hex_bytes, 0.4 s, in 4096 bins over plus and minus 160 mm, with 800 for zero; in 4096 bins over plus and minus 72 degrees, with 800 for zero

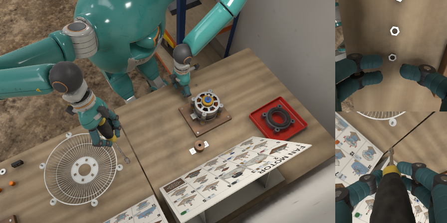R -184 669 270, 24 94 -25, 26 19 95, 15, tips 0 -17 145, 12 15 146, -12 16 146. L 32 914 589, -1 100 -1, 49 0 -87, 20, tips 0 19 129, 12 -18 131, -12 -17 130. Base. Camera 930, -2 88 47, 100 3 0

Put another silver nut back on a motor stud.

800800800800800800FF080080080080080080080080080081E82587A8007FB6A1D76800800800800800800800800800800800800
